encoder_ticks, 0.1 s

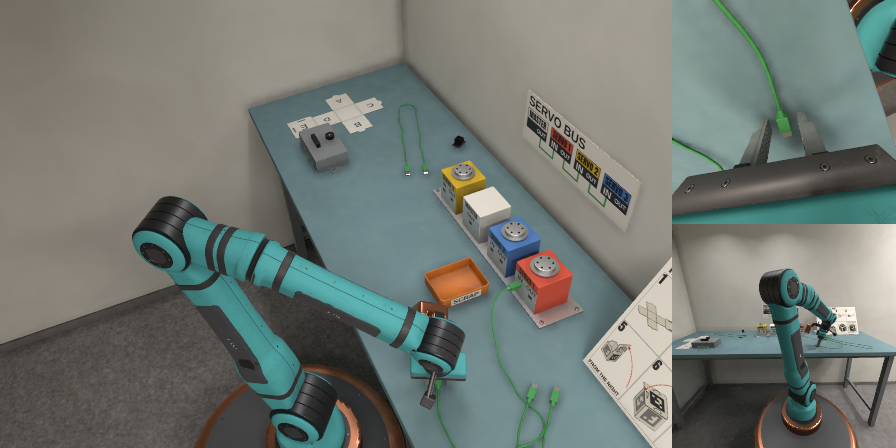R joints 46 -23 136 16 71 -108, 328 -191 816, 14 22 -97, -84 55 0, 36. Base. Camera -64 -803 2000, 24 68 -69, 89 -43 -12
2567,1792,3592,2226,2856,818,36,0,0,2048

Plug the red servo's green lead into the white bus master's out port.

2566,1788,3594,2225,2850,818,2,0,0,2048
